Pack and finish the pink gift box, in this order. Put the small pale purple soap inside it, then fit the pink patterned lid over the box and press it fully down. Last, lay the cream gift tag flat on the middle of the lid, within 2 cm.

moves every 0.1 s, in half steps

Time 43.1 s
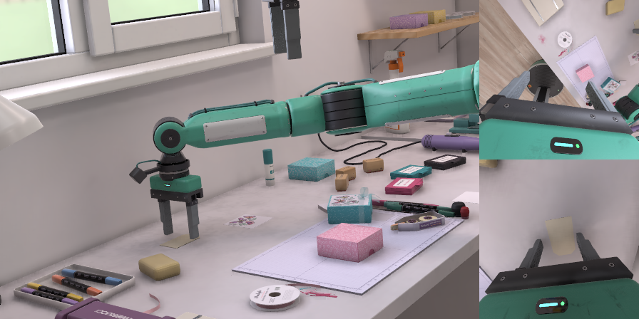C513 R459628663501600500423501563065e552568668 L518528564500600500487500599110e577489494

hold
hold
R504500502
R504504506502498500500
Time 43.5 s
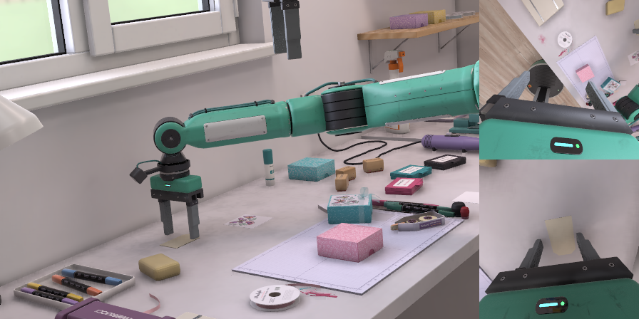C513 R460629663501600500423501563065e553568668 L518528564500600500487500599110e577489494

R504504508
R504504508
R504504508500500502500
R504506504
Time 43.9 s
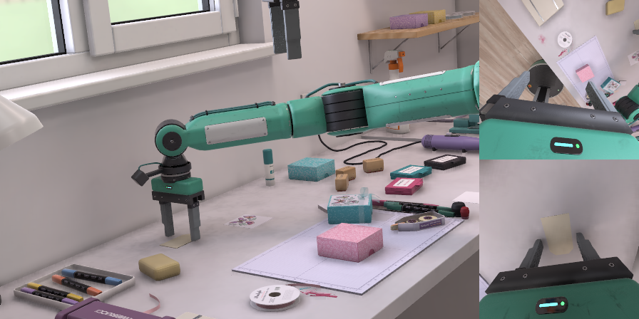C513 R460630665500600500422500563065e553569668 L518528564500600500487500599110e577489494

R502508500
R502508496
R502510496
R504510498
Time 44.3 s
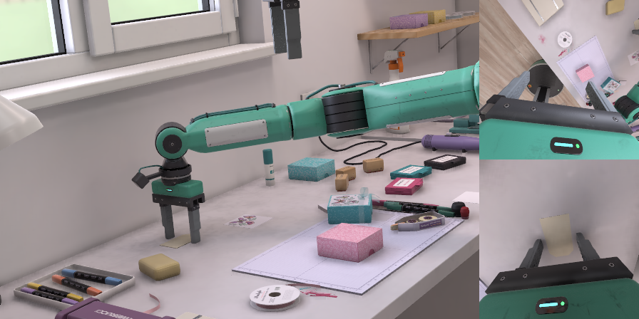C513 R460631665500600500422500563065e553570668 L518528564500600500487500599110e577489494

R504496498
hold
hold
hold
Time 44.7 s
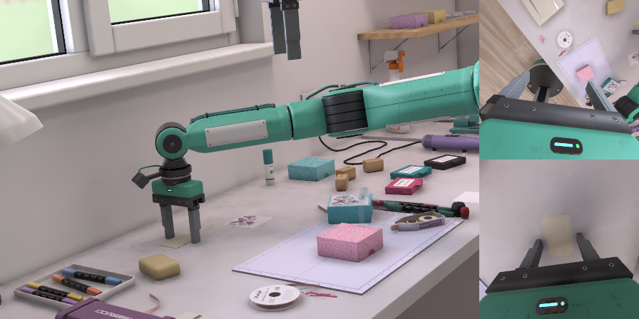C513 R460631665500600500422500563065e553570668 L518528564500600500487500599110e577489494

hold
hold
R502502498
R502506498
hold
